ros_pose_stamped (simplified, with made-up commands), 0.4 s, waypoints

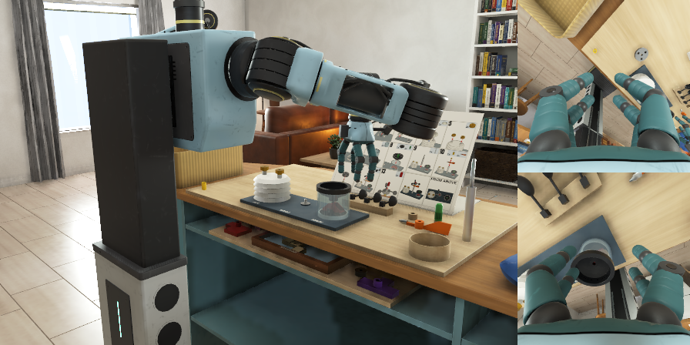R 440 -155 1005, -5 3 -100, -48 -88 0, 75, tips 19 -44 131, 19 46 131, -19 47 132, -19 -47 132. L 369 356 1190, 0 0 -100, 73 -68 0, 27, tips 19 22 131, 19 -21 131, -19 -22 131, -19 22 131. Base. Camera -542 -847 1292, 66 71 -23, 73 -68 -2
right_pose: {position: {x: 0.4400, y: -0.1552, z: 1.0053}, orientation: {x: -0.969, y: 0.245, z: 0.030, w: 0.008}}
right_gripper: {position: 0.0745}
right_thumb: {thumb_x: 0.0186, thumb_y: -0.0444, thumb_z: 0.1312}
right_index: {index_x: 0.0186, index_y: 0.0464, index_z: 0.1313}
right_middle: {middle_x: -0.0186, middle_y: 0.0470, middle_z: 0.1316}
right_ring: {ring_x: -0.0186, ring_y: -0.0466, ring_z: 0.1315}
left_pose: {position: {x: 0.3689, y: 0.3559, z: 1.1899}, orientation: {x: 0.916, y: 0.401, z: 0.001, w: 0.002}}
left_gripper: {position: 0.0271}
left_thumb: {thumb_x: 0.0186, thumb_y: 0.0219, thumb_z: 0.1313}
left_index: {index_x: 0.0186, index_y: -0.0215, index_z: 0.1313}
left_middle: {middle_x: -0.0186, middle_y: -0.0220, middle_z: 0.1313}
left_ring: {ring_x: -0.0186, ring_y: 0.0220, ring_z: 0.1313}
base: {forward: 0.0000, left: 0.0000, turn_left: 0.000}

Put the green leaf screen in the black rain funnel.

right_pose: {position: {x: 0.5201, y: -0.2677, z: 1.0063}, orientation: {x: -0.866, y: 0.491, z: 0.079, w: 0.046}}
right_gripper: {position: 0.0388}
right_thumb: {thumb_x: 0.0186, thumb_y: -0.0245, thumb_z: 0.1313}
right_index: {index_x: 0.0186, index_y: 0.0277, index_z: 0.1313}
right_middle: {middle_x: -0.0186, middle_y: 0.0300, middle_z: 0.1317}
right_ring: {ring_x: -0.0186, ring_y: -0.0291, ring_z: 0.1316}
left_pose: {position: {x: 0.3691, y: 0.3551, z: 1.1901}, orientation: {x: 0.916, y: 0.401, z: 0.001, w: 0.001}}
left_gripper: {position: 0.0277}
left_thumb: {thumb_x: 0.0186, thumb_y: 0.0221, thumb_z: 0.1314}
left_index: {index_x: 0.0186, index_y: -0.0218, index_z: 0.1314}
left_middle: {middle_x: -0.0186, middle_y: -0.0224, middle_z: 0.1314}
left_ring: {ring_x: -0.0186, ring_y: 0.0224, ring_z: 0.1314}
base: {forward: 0.0001, left: 0.0000, turn_left: 0.000}
